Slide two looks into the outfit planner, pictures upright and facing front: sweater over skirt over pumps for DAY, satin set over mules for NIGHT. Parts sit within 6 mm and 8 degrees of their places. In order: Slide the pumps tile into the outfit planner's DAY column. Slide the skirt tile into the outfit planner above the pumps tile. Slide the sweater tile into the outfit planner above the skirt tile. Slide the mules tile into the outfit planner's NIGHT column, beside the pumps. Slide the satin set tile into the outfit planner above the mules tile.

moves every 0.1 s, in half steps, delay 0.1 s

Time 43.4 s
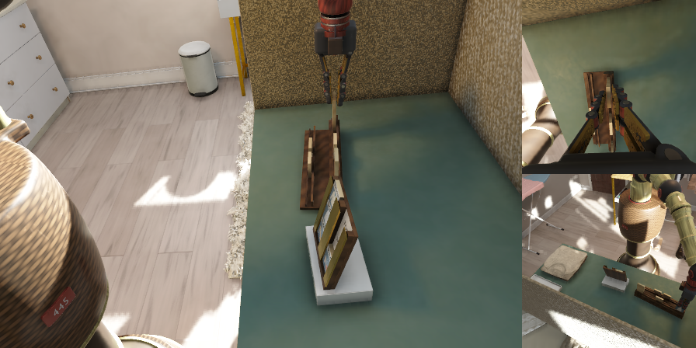C540 R530626466499600500599501486009e450516410

hold
hold
R494488497
R494480497
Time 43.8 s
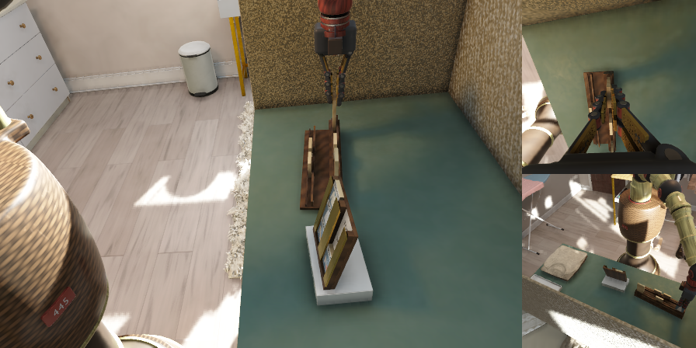C540 R530626466499600499599501486007e450516410

R497466497
R496454496
R496438487500498500500
R496428473500494500500
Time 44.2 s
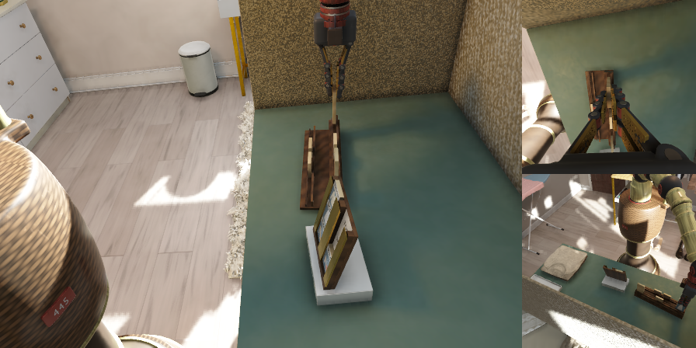C540 R530619466499600500599501486007e449512410

R498426448501480501500
R498432425500462503500
R498442411500444506500
R497450412500430506500
